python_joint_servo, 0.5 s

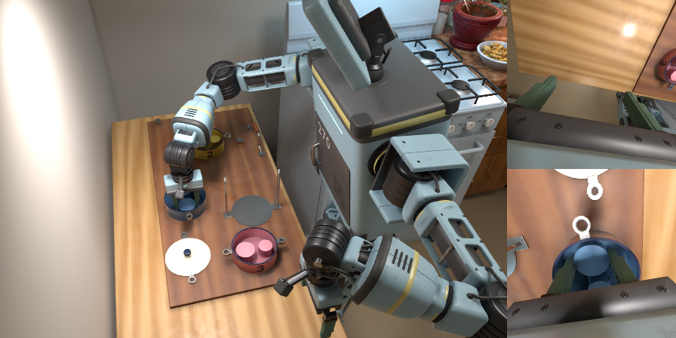R joints 87 24 -96 82 80 -77 -32, 497 -118 51, 0 1 -100, 100 3 0, 55. L joints 105 92 -81 130 100 -102 39, 277 420 266, -1 0 -100, 0 -100 0, 110. Torso joints 511. Base. Camera 514 839 1097, -17 -70 -69, -97 23 0
right.servo_j([1.517, 0.423, -1.681, 1.427, 1.402, -1.341, -0.564])
right.gripper.move(0.055)
left.servo_j([1.837, 1.609, -1.420, 2.274, 1.739, -1.776, 0.678])
left.gripper.move(0.110)
torso.move(0.511)
base.move(0.000, 0.000, 0.000)

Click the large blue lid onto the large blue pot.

right.servo_j([1.523, 0.425, -1.677, 1.433, 1.407, -1.350, -0.562])
right.gripper.move(0.047)
